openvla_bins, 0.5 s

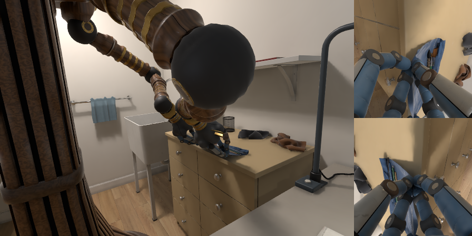R 204 146 782, 61 66 45, -79 44 43, 1, tips 0 -10 182, 12 0 183, 2 10 184, -11 -2 184. L 108 122 949, 61 65 44, 9 -61 78, 0, tips 0 8 183, 19 0 172, 4 -8 183, -11 0 184. Base. Camera 494, -7 -98 -18

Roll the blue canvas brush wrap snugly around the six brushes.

125 142 129 129 129 122 0 128 128 128 128 128 128 128 128 128 128 128 128 125 142 129 131 129 124 0 128 128 128 128 128 128 128 128 128 128 128 128 128 128 128
